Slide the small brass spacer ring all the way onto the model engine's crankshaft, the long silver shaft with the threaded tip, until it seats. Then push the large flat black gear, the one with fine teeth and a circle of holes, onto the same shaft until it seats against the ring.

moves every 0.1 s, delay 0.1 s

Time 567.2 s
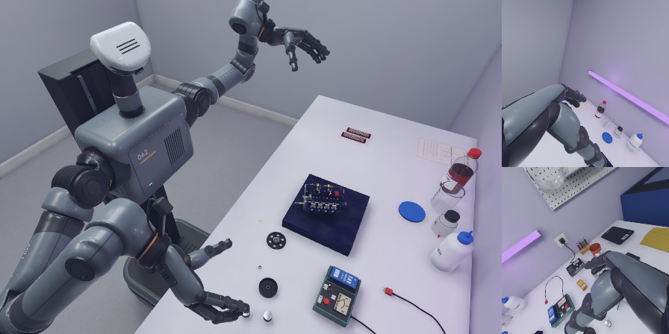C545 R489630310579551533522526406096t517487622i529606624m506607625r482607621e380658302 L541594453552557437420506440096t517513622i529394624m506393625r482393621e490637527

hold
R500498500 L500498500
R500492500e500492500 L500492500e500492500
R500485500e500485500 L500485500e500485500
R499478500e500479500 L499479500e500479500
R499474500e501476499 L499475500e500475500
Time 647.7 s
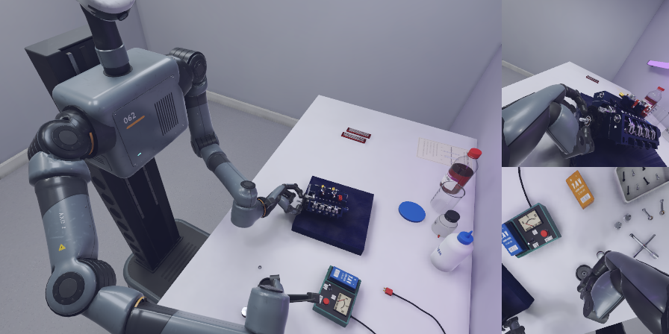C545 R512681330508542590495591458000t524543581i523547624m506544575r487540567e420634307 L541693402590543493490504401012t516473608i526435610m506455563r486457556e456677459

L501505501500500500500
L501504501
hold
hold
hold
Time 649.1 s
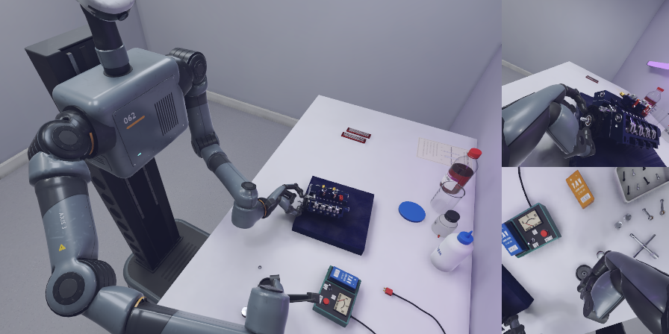C545 R512682330508542590495591458000t524543581i523547624m506544575r487540567e420634307 L541694402590543493490504401022t516480607i526427609m506456566r487458559e456677459

L495499501i500498499m500501508r500501505
L490498502t502505500m500500506r500501505
L484495503t501499500m500499504r500501505
L479492505t500496500i500501500r500501504
L474485506m500500502
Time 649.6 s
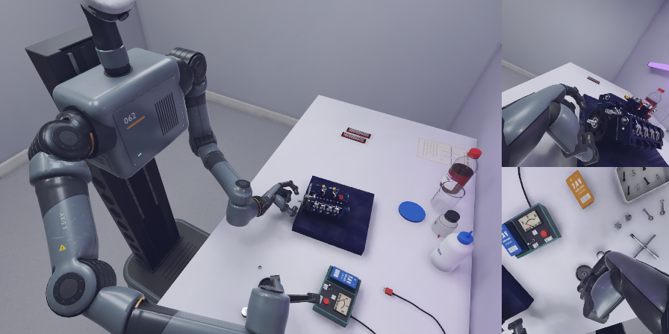C545 R512682330508542590495591459000t524543581i523547624m506544575r487540567e420634307 L534691403590543493490504401025t517483608i526427609m506456574r487459566e452678461

L472479506t500497500m500500501e489501511
L473473506
L475471506
L481475505e486499502
L488483503e482499497
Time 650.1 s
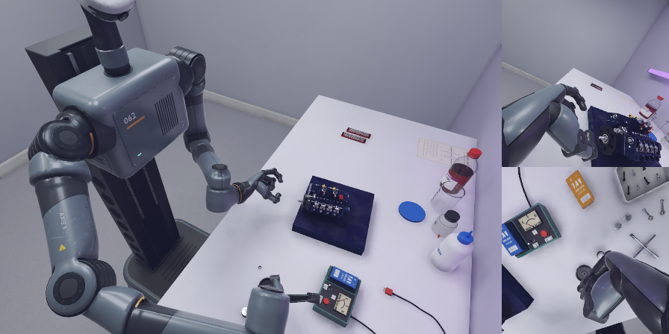C545 R512682330508542591495591459000t524543581i523547624m506544575r487540567e420634307 L521678406590543492490504401023t518481608i526427609m506456575r487459566e446678466

L494491501e487499495
hold
hold
hold
hold
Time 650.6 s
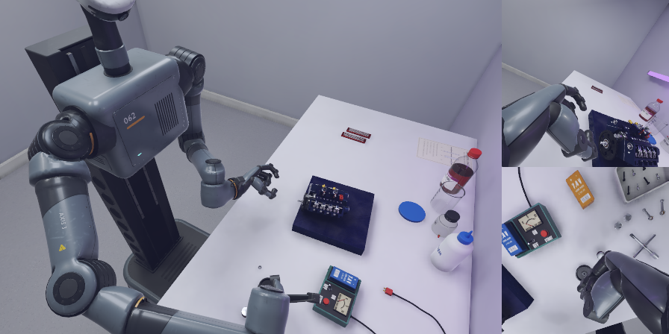C545 R512682330508542590495591459000t524543581i523547624m506544575r487540567e420634307 L520676406590543493490504401023t518481608i526427609m506456575r487459566e442678465

L500499500
hold
hold
hold
hold
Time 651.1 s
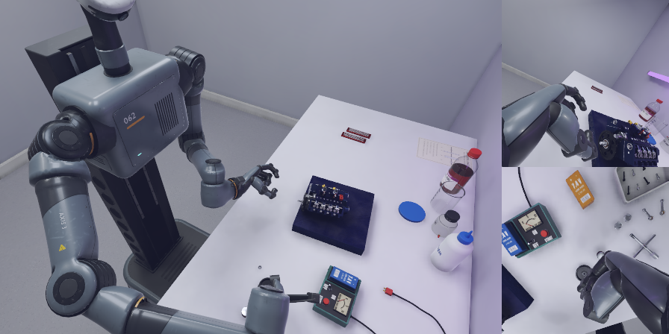C545 R512682330508542590495591459000t524543581i523547624m506544575r487540567e420634307 L520676406590543493490504401023t518481608i526427609m506456575r487459566e442678465

hold
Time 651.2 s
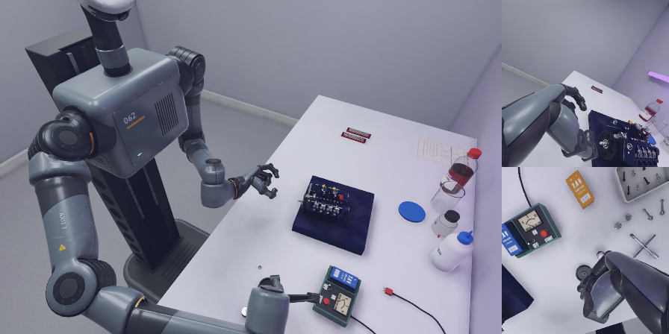C545 R512682330508542590495591459000t524543581i523547624m506544575r487540567e420634307 L520676406590543493490504401023t518481608i526427609m506456575r487459566e442678465

hold
hold
hold
hold
hold
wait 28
done
